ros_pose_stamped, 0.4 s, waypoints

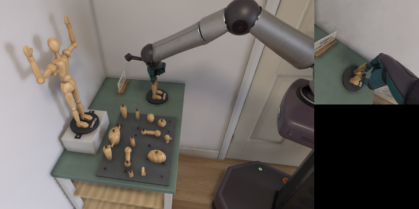R 708 54 134, 1 -3 -100, 39 -92 3, 8, tips 15 31 124, 15 64 126, 6 45 71, -10 40 64, -22 40 57. Camera 218 763 745, 41 -62 -67, -84 -55 -1
pose: {position: {x: 0.7084, y: 0.0536, z: 0.1337}, orientation: {x: 0.980, y: 0.198, z: 0.003, w: 0.016}}
gripper: {position: 0.0081}
thumb: {thumb_x: 0.0147, thumb_y: 0.0310, thumb_z: 0.1242}
index: {index_x: 0.0152, index_y: 0.0635, index_z: 0.1257}
middle: {middle_x: 0.0064, middle_y: 0.0446, middle_z: 0.0707}
ring: {ring_x: -0.0103, ring_y: 0.0401, ring_z: 0.0640}
little: {little_x: -0.0220, little_y: 0.0400, little_z: 0.0568}

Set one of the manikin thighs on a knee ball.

pose: {position: {x: 0.7086, y: 0.0540, z: 0.1379}, orientation: {x: 0.980, y: 0.198, z: 0.003, w: 0.016}}
gripper: {position: 0.0070}
thumb: {thumb_x: 0.0148, thumb_y: 0.0305, thumb_z: 0.1235}
index: {index_x: 0.0152, index_y: 0.0625, index_z: 0.1257}
middle: {middle_x: 0.0064, middle_y: 0.0436, middle_z: 0.0733}
ring: {ring_x: -0.0103, ring_y: 0.0401, ring_z: 0.0660}
little: {little_x: -0.0209, little_y: 0.0390, little_z: 0.0594}
